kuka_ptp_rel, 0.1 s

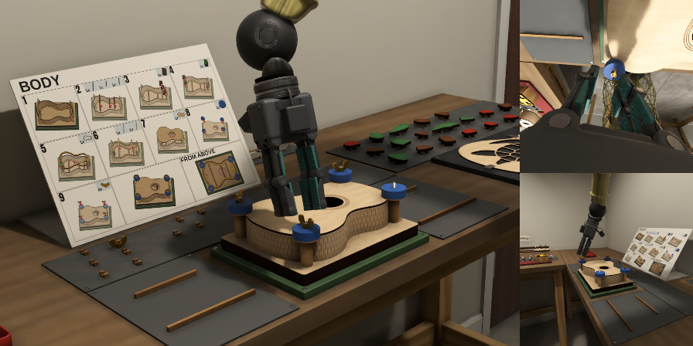R joints 136 7 32 119 -16 -39 66, 529 29 1015, -32 17 -93, -47 -88 0, 34. Torso joints 711. Base. Camera -67 938 1437, 56 -76 -33, -82 -58 -4

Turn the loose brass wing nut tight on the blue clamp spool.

PTP_REL {A1 2.02, A2 -2.59, A3 -0.94, A4 1.55, A5 -0.93, A6 3.35, A7 1.59}
GRIP(34.0)
